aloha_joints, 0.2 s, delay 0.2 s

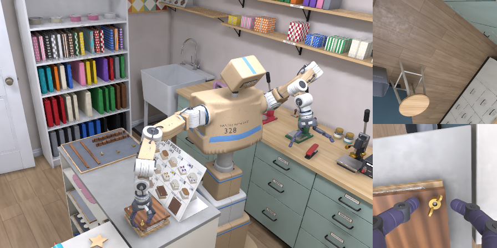R joints 98 72 -108 50 -82 9 158, 306 -666 939, 0 0 -100, -1 -100 0, 41, tips 0 -29 146, 0 29 147. L joints 147 22 -116 113 -71 22 37, 419 205 1193, 42 7 -91, 68 63 36, 126, tips 0 101 127, 0 -100 130. Torso joints 548. Base. Camera 1305 -1050 2031, -76 44 -48, 48 88 5
[2.571, 0.380, -2.025, 1.975, -1.235, 0.381, 0.644, 1.00, 0.000, 0.101, 0.127, 0.000, -0.100, 0.130, 1.706, 1.260, -1.888, 0.866, -1.438, 0.158, 2.758, 0.32, 0.000, -0.029, 0.146, 0.000, 0.029, 0.147, 0.548, 0.000, 0.000, 0.000]

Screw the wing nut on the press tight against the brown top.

[2.570, 0.380, -2.025, 1.975, -1.235, 0.380, 0.645, 1.00, 0.000, 0.101, 0.126, 0.000, -0.102, 0.129, 1.805, 1.249, -2.059, 0.890, -1.396, 0.228, 2.322, 0.32, 0.000, -0.029, 0.146, 0.000, 0.028, 0.147, 0.548, 0.000, 0.000, 0.000]
